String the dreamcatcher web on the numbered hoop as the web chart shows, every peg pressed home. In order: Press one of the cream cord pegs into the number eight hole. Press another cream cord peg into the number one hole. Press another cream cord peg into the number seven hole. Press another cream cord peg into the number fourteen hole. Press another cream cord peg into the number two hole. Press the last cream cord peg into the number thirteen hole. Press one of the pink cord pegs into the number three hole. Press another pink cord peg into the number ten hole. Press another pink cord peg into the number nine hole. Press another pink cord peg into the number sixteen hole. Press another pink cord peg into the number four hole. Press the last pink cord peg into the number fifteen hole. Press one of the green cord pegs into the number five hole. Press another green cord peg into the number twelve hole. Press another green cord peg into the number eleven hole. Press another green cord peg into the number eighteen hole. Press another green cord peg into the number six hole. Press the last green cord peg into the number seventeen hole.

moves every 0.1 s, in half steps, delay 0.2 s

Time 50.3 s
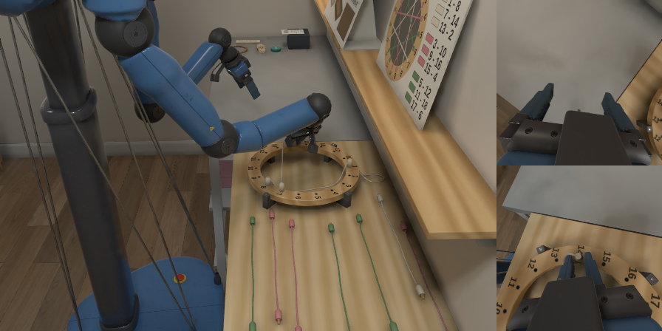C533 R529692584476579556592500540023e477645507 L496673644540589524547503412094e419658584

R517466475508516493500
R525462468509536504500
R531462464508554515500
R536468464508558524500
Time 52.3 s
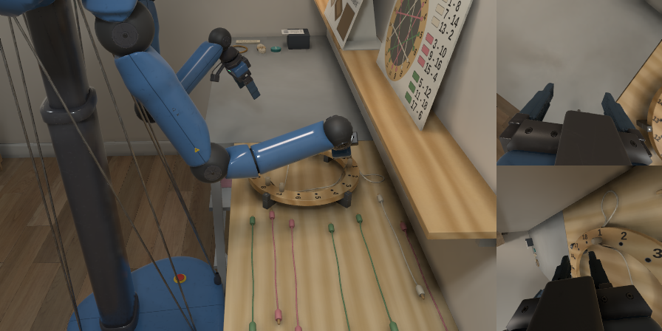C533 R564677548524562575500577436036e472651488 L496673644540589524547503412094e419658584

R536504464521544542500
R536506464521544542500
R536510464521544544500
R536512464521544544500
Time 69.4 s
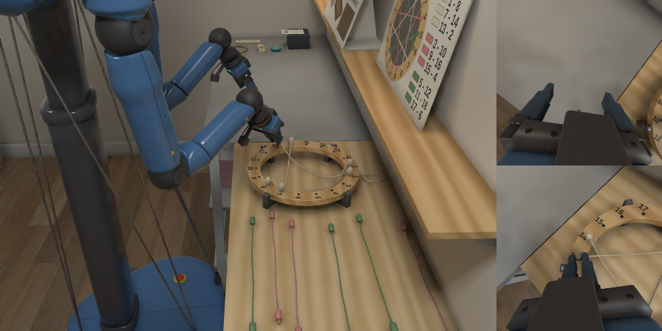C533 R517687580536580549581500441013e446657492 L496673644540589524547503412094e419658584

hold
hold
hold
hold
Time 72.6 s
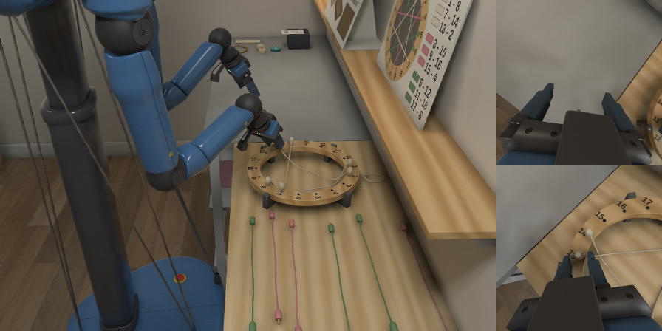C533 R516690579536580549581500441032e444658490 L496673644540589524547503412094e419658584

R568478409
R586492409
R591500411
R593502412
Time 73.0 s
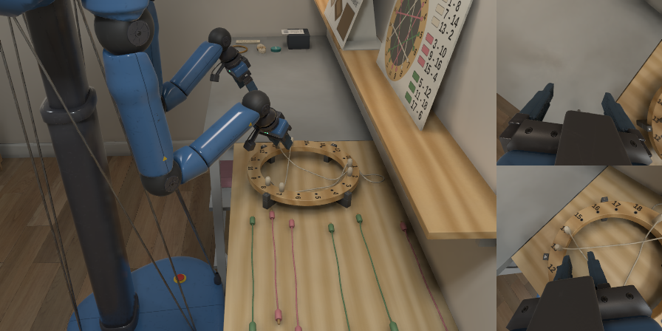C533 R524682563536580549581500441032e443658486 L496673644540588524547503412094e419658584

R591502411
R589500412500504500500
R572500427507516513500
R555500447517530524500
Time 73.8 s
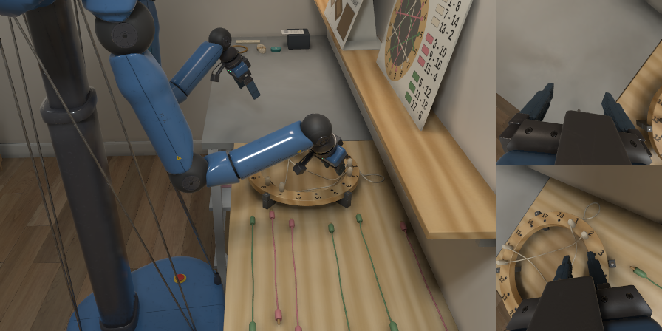C533 R557683530533579552566520428032e461655485 L496673644540589524547503412094e419658584

R533498470528548538500
R533498470526548538500
R533500470526548538500
R533500470526546538500
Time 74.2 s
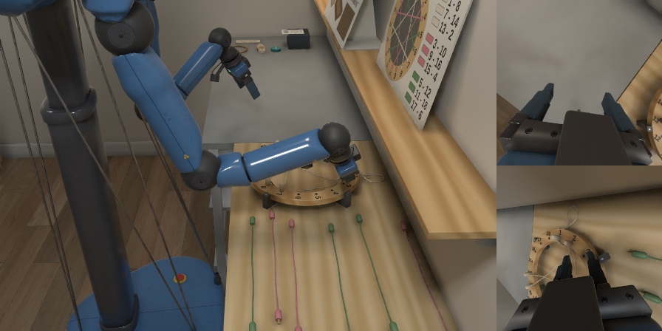C533 R563683523529577557527551418032e468653483 L496673644540589524547503412094e419658584

R531500469528546538500
R533500470528548538500
R534502468525548539500
R534502468525548539500
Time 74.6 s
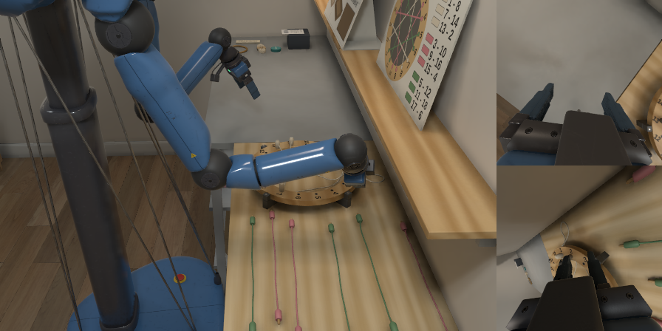C533 R571683516529573563481568429032e475650480 L496673644540589524547503412094e419658584

R533502470528548538500
R534504468528548538500
R535504466526546538500
R536506469526546538500
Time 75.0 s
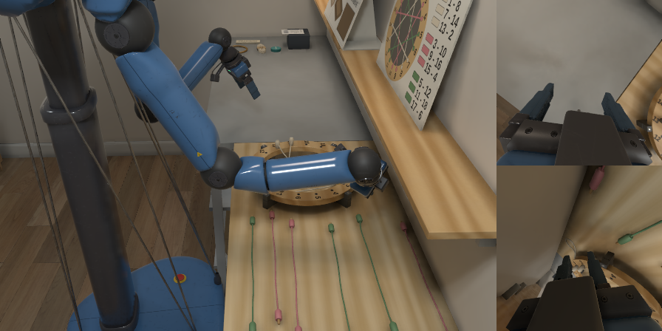C533 R578683509531568566439568459032e480647477 L496673644540589524547503412094e419658584

R536506469526548538500
R534508468527548540500
R534512468527548540500
R533514470526548538500
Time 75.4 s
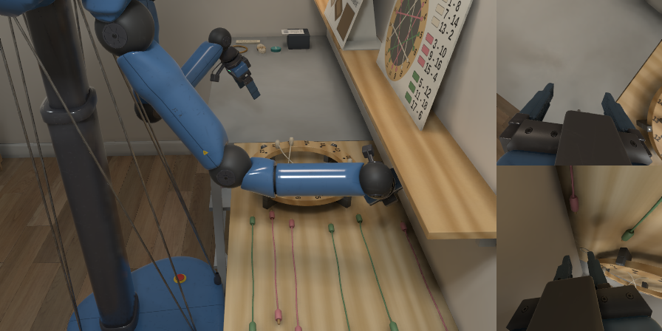C533 R586685502536563568414551499032e485644474 L496673644540589524547503412094e419658584

R530518470526548538500
R528520471524546537500
R520526479519536530500
R512526490513524520500
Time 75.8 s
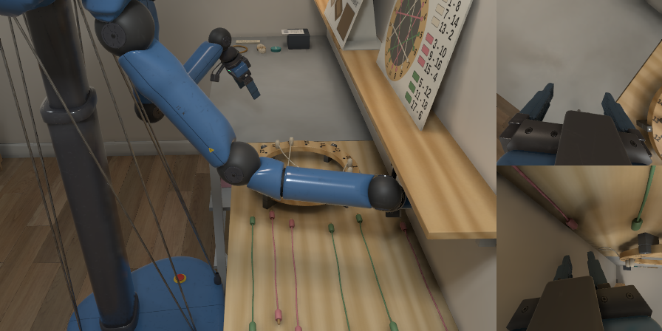C533 R593688495543561567410519539032e490640470 L496673644540589524547503412094e419658584

R504518497506514510500
hold
hold
hold
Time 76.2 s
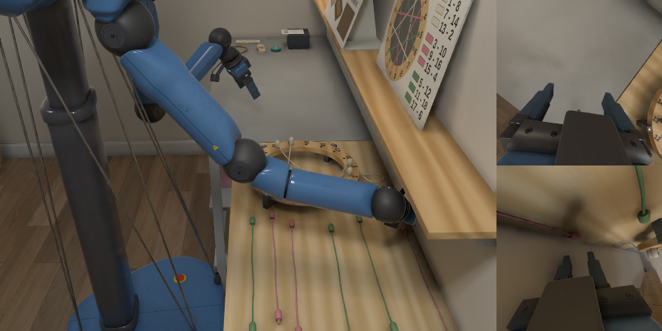C533 R596693492546561565418500557032e493638469 L496673644540589524547503412094e419658584

hold
R498520499500498500500
R498540499
R498542499
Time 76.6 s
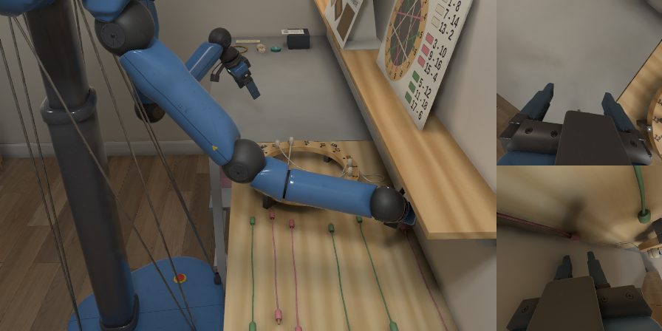C533 R596694492546561565419500558032e493638469 L496673644540589524547503412094e419658584

R498534499
R500522500
R500512500500500500468
hold
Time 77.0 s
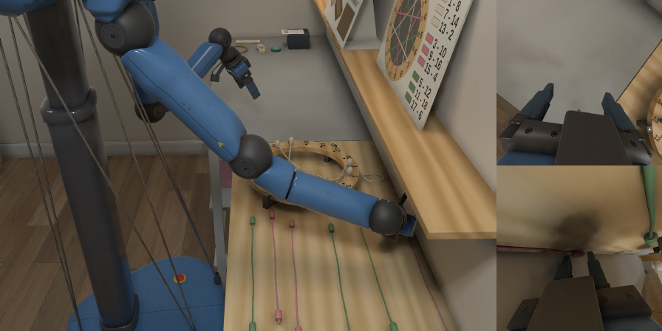C533 R596702492546561565418500557032e496635468 L496673644540589524547503412094e419658584

hold
hold
hold
hold
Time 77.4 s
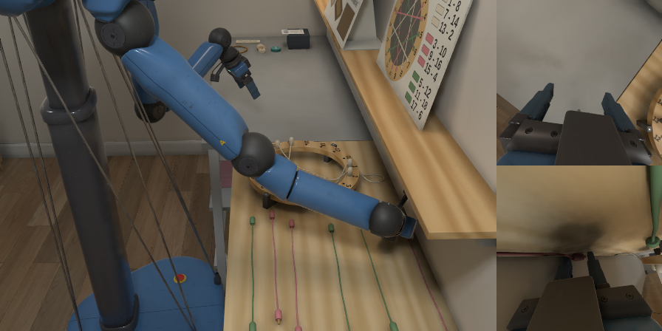C533 R596703492546561565418500557032e498634468 L496673644540589524547503412094e419658584

R500496500499500497500
R500480500494496486500
R500464500487492471500
R496454504474484462500
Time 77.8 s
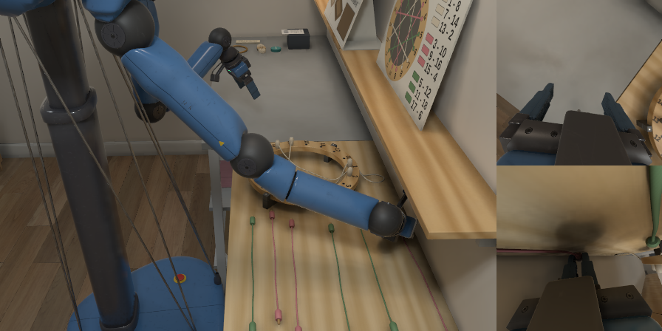C533 R596702492547560565418502557013e497634468 L496673644540589524547503412094e419658584

R489450508462478461500
R482452513454474462500
R475456519453472463500
R468460524453470465500
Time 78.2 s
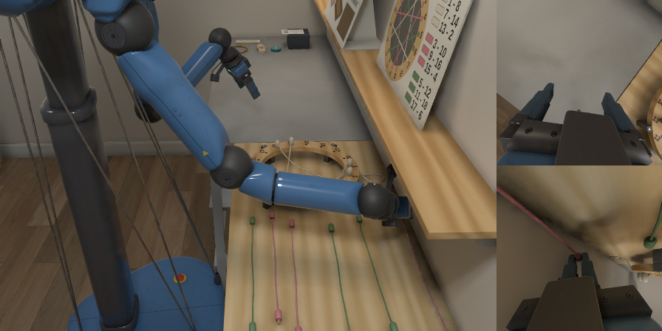C533 R594692493555561557416537541013e486644472 L496673644540589524547503412094e419658584

R462464526451470469500
R458470530449470472500
R454476535447468476500
R447484538446468478500
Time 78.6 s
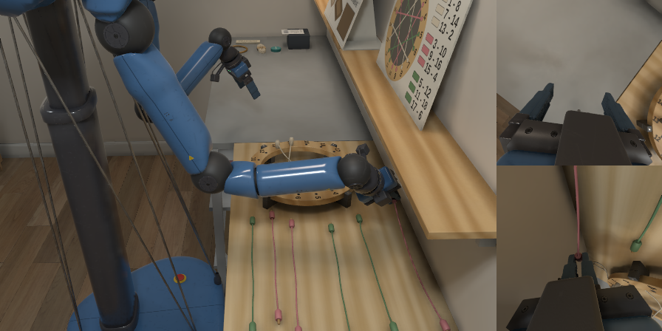C533 R587684498559567546424565503013e474650477 L496673644540589524547503412094e419658584

R446490540445468479500
R444496541445466484500
R444498541445466486500
R445500542446466487500
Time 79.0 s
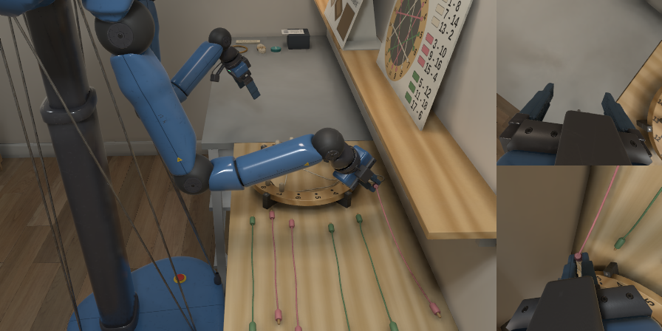C533 R577681506560573533438569462013e463654482 L496673644540589524547503412094e419658584

R447502543445464488500
R451502549445464490500
R460500554446464491500
R481508555445464495500
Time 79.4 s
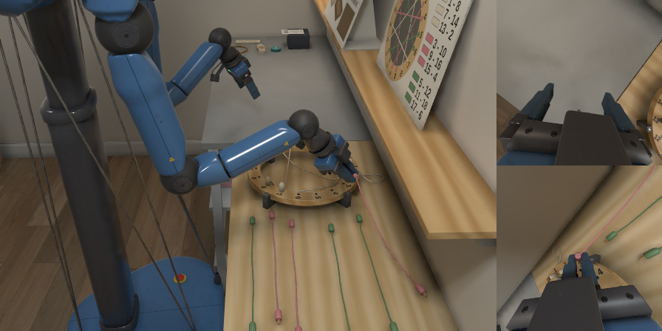C533 R565681515561577517460549423013e454656486 L496673644540589524547503412094e419658584

R502516550447468498500
R507524530461480503500
R504526511475490505500
R500518500487496504500
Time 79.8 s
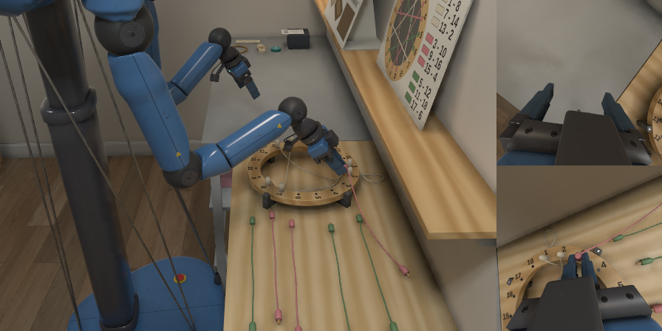C533 R561683527562579498486509401013e455656491 L496673644540589524547503412094e419658584

R498508499
hold
hold
hold
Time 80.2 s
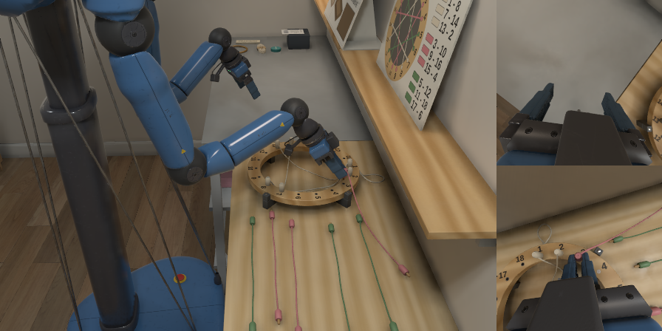C533 R561687528560580493489499401013e458655493 L496673644540589524547503412094e419658584

hold
R500500500
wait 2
R503510499
R504518497
R503516499
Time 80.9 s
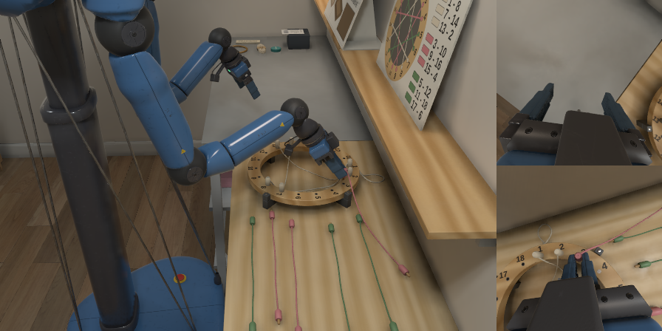C533 R561687528560580493489500401013e458655493 L496673644540589524547503412094e419658584

R500512500
R500508500
R498506499
hold
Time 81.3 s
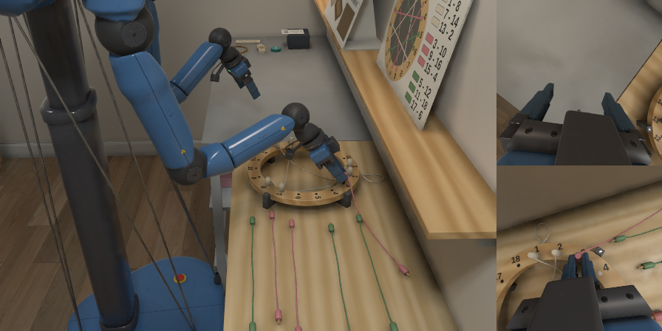C533 R561690528560580493489500401013e458655493 L496673644540589524547503412094e419658584

hold
hold
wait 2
R497506501
R496510500
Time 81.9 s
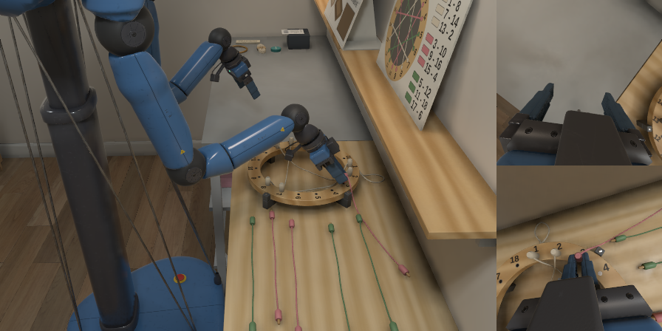C533 R561691528560580493489500401013e457655493 L496673644540589524547503412094e419658584

R494514499
R493518501
R493520501
R494520499
